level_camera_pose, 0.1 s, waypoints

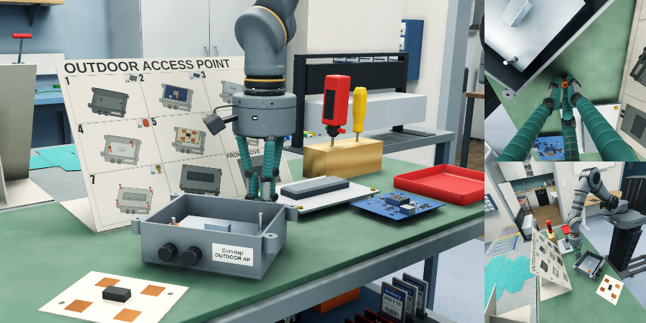R 35 282 788, 0 100 0, -95 0 31, 12. Camera 314, 0 24 97, 100 -1 0
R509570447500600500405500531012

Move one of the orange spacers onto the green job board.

R509572447499600500405499531007
